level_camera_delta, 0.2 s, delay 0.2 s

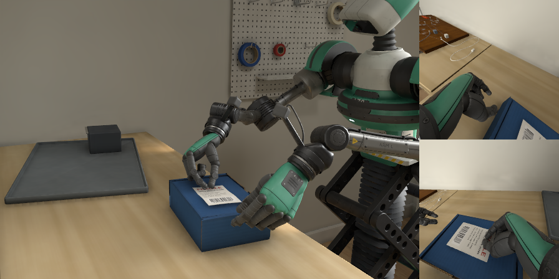R -1 349 890, 25 76 -60, -92 0 -38, 0, tips 18 38 123, 17 54 123, 6 43 71, -10 41 63, -21 40 57. L 62 335 702, -64 69 33, 29 -19 94, 15, tips 15 -26 124, 15 -68 125, 7 -44 74, -10 -40 66, -22 -39 60. Base. Camera 430, 0 26 97, 100 -1 0

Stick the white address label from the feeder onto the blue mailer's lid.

R503505492501500499500t498499501i499503501m500500498r500500499l501500499 L497542504499501500501t500500500i500500500m500500500r500500499l500500500 B500500500
